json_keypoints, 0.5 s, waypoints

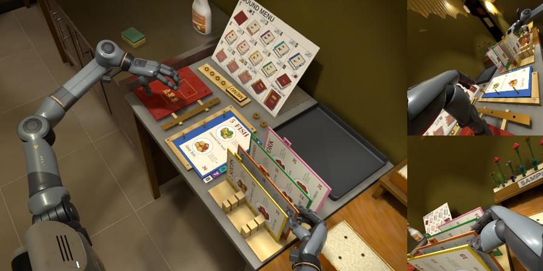R 626 -87 182, 10 93 -35, 99 -9 4, 1, tips 17 37 124, 24 54 125, 6 55 124, -13 56 121. L 535 530 145, 37 -32 -87, -65 58 -49, 96, tips 17 13 122, 29 -106 123, 6 -107 125, -18 -107 121. Base. Camera 222 -327 1042, 30 53 -79, 87 -49 -1
{"right": {"points": [613.6, -198.8, 223.5, 615.3, -85.9, 181.5, 636.3, -87.8, 182.4], "thumb": [16.6, 36.9, 123.8], "index": [24.1, 53.9, 124.9], "middle": [5.6, 55.1, 124.5], "ring": [-13.4, 56.1, 120.8]}, "left": {"points": [490.5, 567.9, 249.6, 497.3, 563.2, 116.6, 573.0, 496.2, 173.4], "thumb": [16.9, 12.7, 122.0], "index": [29.1, -106.0, 123.5], "middle": [5.6, -106.9, 124.6], "ring": [-18.0, -107.0, 121.0]}, "base": [0.0, 0.0, 0.000]}

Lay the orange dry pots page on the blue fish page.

{"right": {"points": [613.6, -198.9, 296.2, 615.7, -85.9, 254.6, 635.6, -87.8, 255.4], "thumb": [23.3, 79.6, 100.7], "index": [22.1, 33.2, 113.5], "middle": [5.6, 40.8, 117.8], "ring": [-13.3, 51.2, 118.6]}, "left": {"points": [490.5, 567.8, 249.6, 497.3, 563.2, 116.6, 573.1, 496.1, 173.4], "thumb": [16.8, 12.6, 122.0]}}
